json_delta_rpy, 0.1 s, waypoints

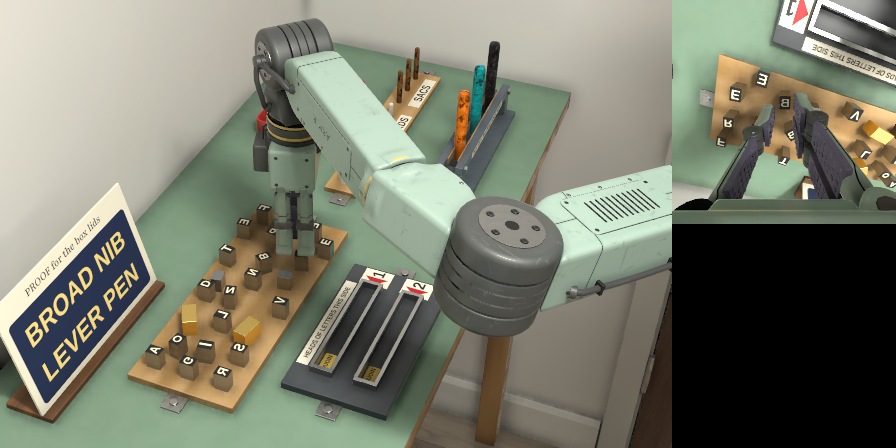R 688 -152 863, 0 0 -100, 18 98 0, 20. Base. Camera 753 870 1685, -9 -78 -62, -99 10 1

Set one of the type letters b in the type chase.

{"arm": {"position": {"x": 0.0, "y": 0.0, "z": -6.4}, "rotation": {"roll": 0.1, "pitch": 0.5, "yaw": -0.5}}}
